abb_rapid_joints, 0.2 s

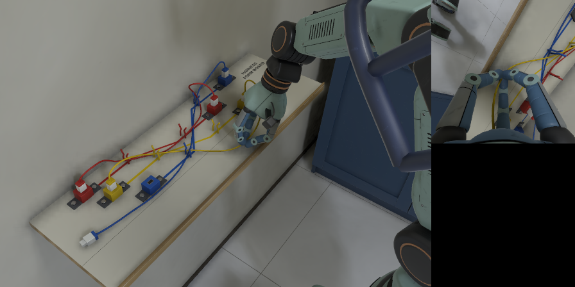R joints 25 0 116 33 53 -44, 401 -84 27, 22 28 -93, 97 -3 22, 0, tips 0 -8 146, 5 3 145, -6 5 146. Torso joints 112. Base. Camera 65 558 728, 39 -60 -70, -84 -55 0
MoveAbsJ [25.2,-0.2,115.5,32.9,53.1,-44.4], vmax, fine, tool0;
g_MoveTo 0.0;
Set_thumb [0.0,-7.9,145.5];
Set_index [5.0,3.4,144.7];
Set_middle [-6.4,4.6,145.8];
Set_torso [112.2];
Set_base [0.0,0.0,0.0];

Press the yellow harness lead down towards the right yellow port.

MoveAbsJ [25.6,-0.5,113.2,32.2,55.5,-43.2], vmax, fine, tool0;
Set_thumb [0.0,-4.3,143.5];
Set_index [1.5,0.9,142.7];
Set_middle [-0.9,0.5,142.8];
Set_base [0.1,0.0,0.0];
